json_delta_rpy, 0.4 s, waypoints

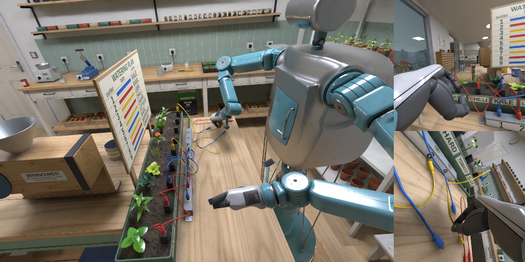R 356 -295 43, -17 -39 -90, 82 -57 10, 0, tips 15 40 125, 17 51 126, 6 45 63. L 443 334 171, 63 -43 -65, -76 -50 -41, 12, tips 17 -28 106, 17 -66 108, 6 -44 74. Base. Camera 481 696 652, 1 -84 -54, -100 3 -7

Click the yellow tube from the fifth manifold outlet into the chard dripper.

{"right": {"position": {"x": 22.5, "y": 4.9, "z": -20.7}, "rotation": {"roll": 0.2, "pitch": -0.2, "yaw": 0.2}, "thumb": {"thumb_x": 1.0, "thumb_y": 10.6, "thumb_z": -3.8}, "index": {"index_x": 1.5, "index_y": -9.5, "index_z": -3.4}, "middle": {"middle_x": 0.0, "middle_y": 0.0, "middle_z": 1.0}}, "left": {"position": {"x": 0.2, "y": 0.2, "z": -0.2}, "grip": 0.13, "thumb": {"thumb_x": -0.4, "thumb_y": 0.5, "thumb_z": 0.1}, "index": {"index_x": -0.3, "index_y": 0.0, "index_z": -0.1}, "middle": {"middle_x": -0.4, "middle_y": -0.1, "middle_z": -0.7}}, "base": {"forward": 0.0, "left": 0.3, "turn_left": 0.0}}
